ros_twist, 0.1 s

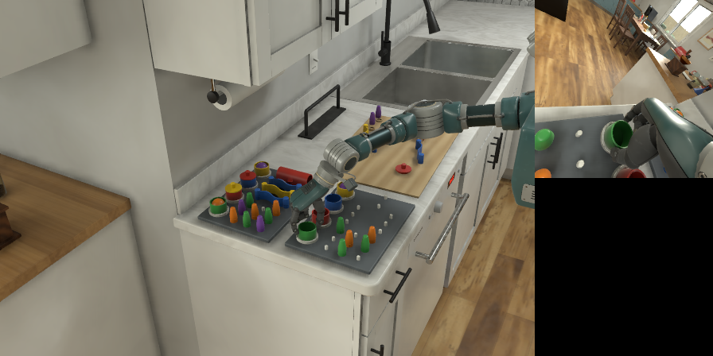R 576 263 48, 1 0 -100, 64 77 1, 29, tips 15 16 125, 15 75 125, 7 45 63, -11 43 56, -22 42 51. Base. Camera -31 1332 955, 48 -71 -52, -84 -53 -5

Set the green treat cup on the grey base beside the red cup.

twist: {linear: {x: 0.000, y: 0.000, z: 0.000}, angular: {x: 0.00, y: 0.00, z: 0.00}}
gripper: {position: 0.014}
thumb: {thumb_x: -0.005, thumb_y: -0.059, thumb_z: 0.007}
index: {index_x: -0.005, index_y: 0.060, index_z: 0.010}
middle: {middle_x: 0.000, middle_y: 0.000, middle_z: 0.000}
ring: {ring_x: 0.000, ring_y: 0.000, ring_z: 0.000}
little: {little_x: 0.000, little_y: 0.000, little_z: 0.000}
cmd_vel: {linear: {x: 0.000, y: 0.000}, angular: {z: 0.00}}
